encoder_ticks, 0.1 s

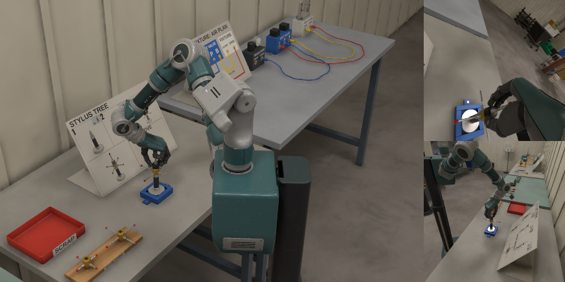R joints -33 132 -8 104 -63 79 -10, 331 -461 143, -2 0 -100, -93 -38 2, 19, tips 16 28 124, 24 61 125, 6 64 126, -10 43 56, -22 42 51. Torso joints 769. Base. Camera 73 1217 1314, 3 -84 -54, -100 -4 1
1670,3552,1961,3233,1335,2950,1938,19,16,28,124,24,61,125,6,64,126,-10,43,56,-22,42,51,769,0,0,2048

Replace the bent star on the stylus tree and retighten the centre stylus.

1647,3528,1966,3150,1464,2991,2048,23,16,27,124,24,64,125,6,67,126,-10,44,55,-21,42,51,769,0,0,2048
